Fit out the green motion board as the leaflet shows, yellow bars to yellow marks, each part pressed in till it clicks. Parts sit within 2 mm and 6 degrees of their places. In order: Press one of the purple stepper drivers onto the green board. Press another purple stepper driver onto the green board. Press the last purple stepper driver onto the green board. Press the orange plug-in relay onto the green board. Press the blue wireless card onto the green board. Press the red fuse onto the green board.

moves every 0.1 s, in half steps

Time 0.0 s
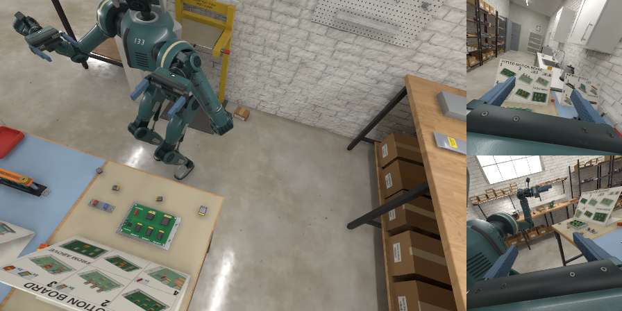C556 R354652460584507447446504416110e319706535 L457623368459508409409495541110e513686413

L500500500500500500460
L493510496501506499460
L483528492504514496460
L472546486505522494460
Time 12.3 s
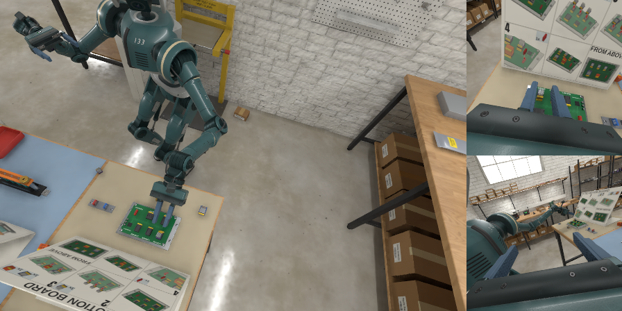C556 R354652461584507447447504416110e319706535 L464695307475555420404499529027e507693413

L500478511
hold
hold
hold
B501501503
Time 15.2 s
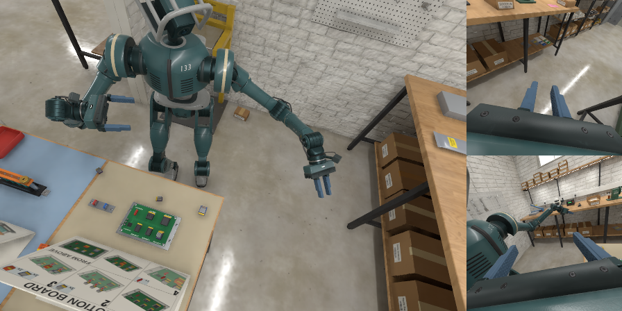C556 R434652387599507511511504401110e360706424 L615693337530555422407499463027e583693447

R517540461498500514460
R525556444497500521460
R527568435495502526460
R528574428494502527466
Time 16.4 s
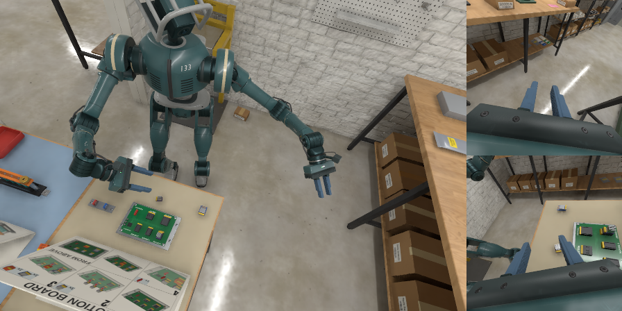C556 R451696344580560508509501400056e376692403 L615693337530555422407499463027e583693447

R518558445495502523500
R511546464496502513500
R508534480499502507500
R502518491
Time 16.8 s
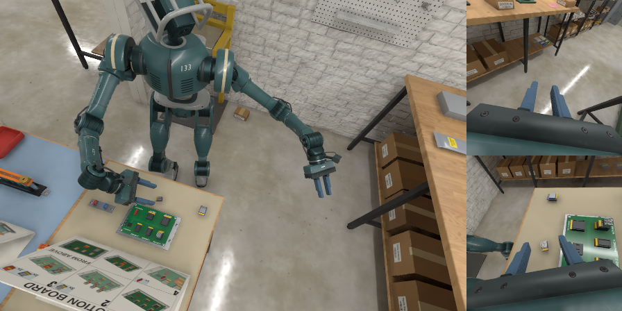C556 R454705337574567507508501400056e383689399 L615693337530555422407499463027e583693447

R501506496499500501500
R500502500
hold
hold
hold
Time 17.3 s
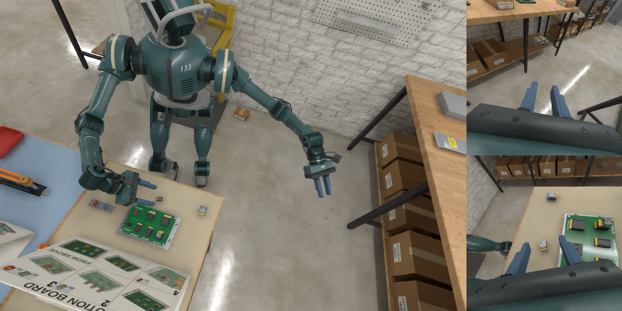C556 R454706337574567506508500400056e383689399 L615693337530555422407499463027e583693447

R507514507500502500476
R518528513
R518536513499502499500
R516534509499502499500
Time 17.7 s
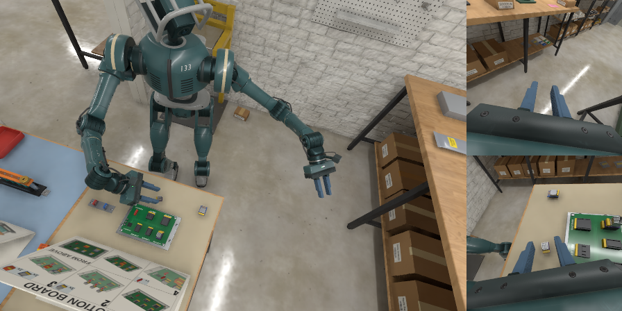C556 R456711339574567505507500400035e383692400 L615693337530555422407499463027e583693447

R510528504500502500500e509520508
R509518502
R504510501
R500506500
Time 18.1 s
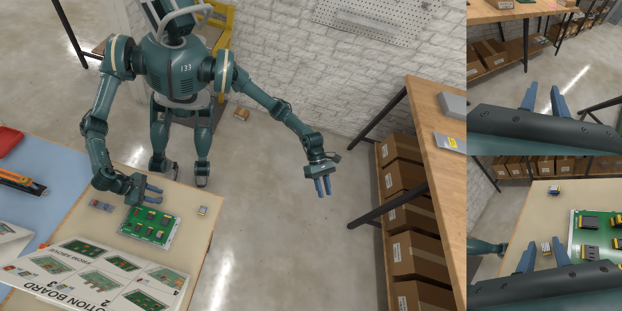C556 R458715339574567504506500400032e384695402 L615693337530555422407499463027e583693447

hold
hold
hold
R500500500500500500468
hold
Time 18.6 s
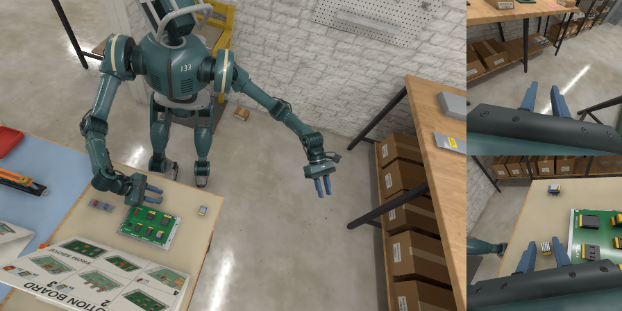C556 R458715339574567504506500400027e384695402 L615693337530555422407499463027e583693447

hold
hold
hold
hold
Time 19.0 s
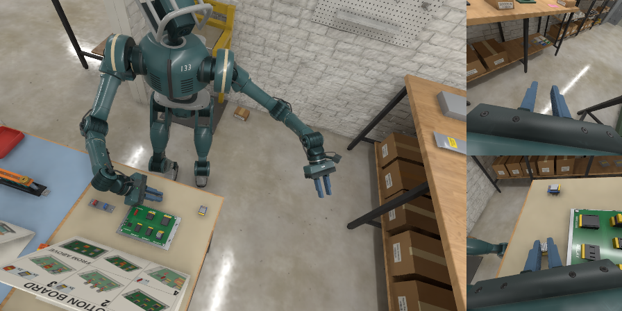C556 R458715339574567504506500400013e384695402 L615693337530555422407499463027e583693447

R500484500
R500456500
R503430497502506504500
R504416493506516508500
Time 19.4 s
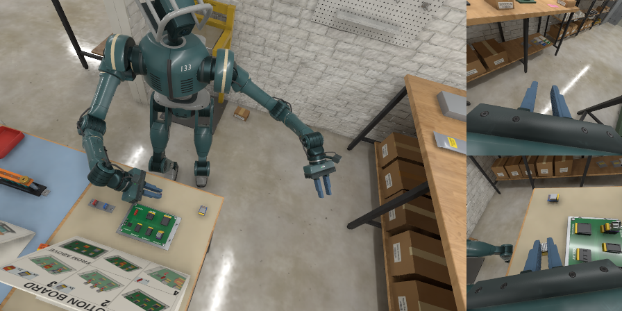C556 R458705339573568503503501400013e384692400 L615693337530555422407499463027e583693447

R505426488509524514500
R507448487512528516500
R508466486512530519500
R508472486512532519500
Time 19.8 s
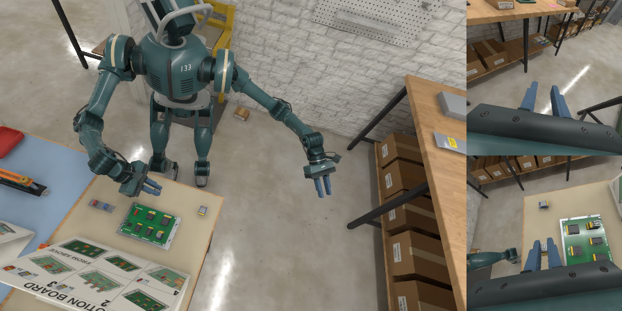C556 R460694336563577495482509402013e386682396 L615693337530555422407499463027e583693447

R508474486512532519500
R505476486511534518500
R504480484508534518500
R502482483506534517500
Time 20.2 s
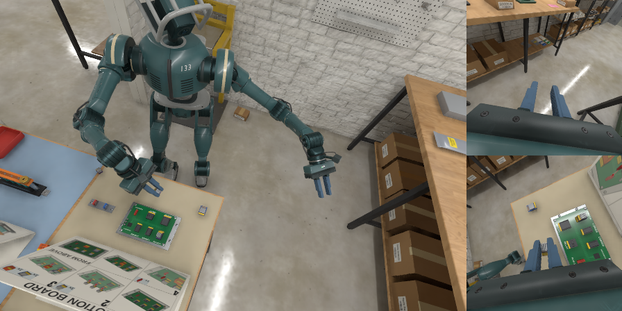C556 R461690333550586488457513411013e390674392 L615693337530555422407499463027e583693447

R501484482505536515500
R501486479502536513500
R498490479500536511500
R498492479498538511500
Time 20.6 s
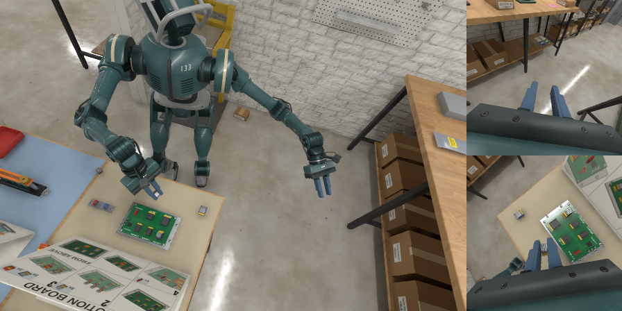C556 R461687329537590478434509426013e394668391 L615693337530555422407499463027e583693447

R496494478496538510500
R495496476495536509500e518490498
R492500476493536510500e520494499
R490502475492538509500
